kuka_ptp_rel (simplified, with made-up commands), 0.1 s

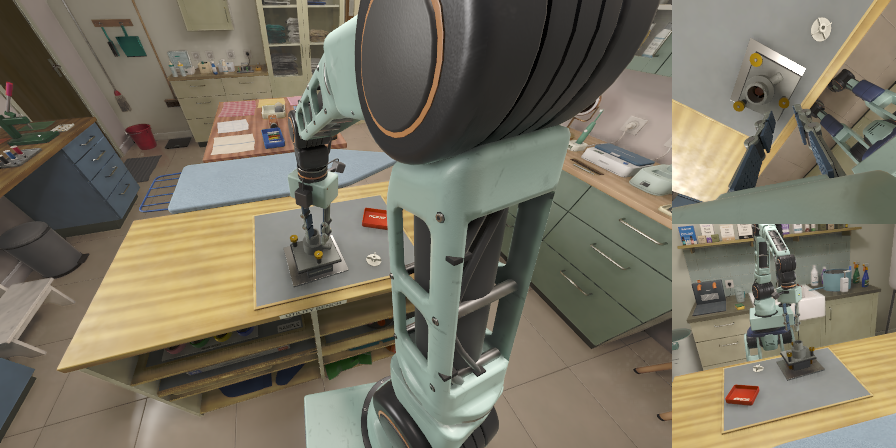R joints -24 12 -11 110 3 58 49, 439 105 196, 0 1 -100, -60 -80 -1, 35. Torso joints 369. Base. Camera 1 122 649, 71 -11 -69, -16 -99 0

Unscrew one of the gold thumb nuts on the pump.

PTP_REL {A1 0.05, A2 0.13, A3 0.00, A4 0.15, A5 0.04, A6 -0.27, A7 -0.08}
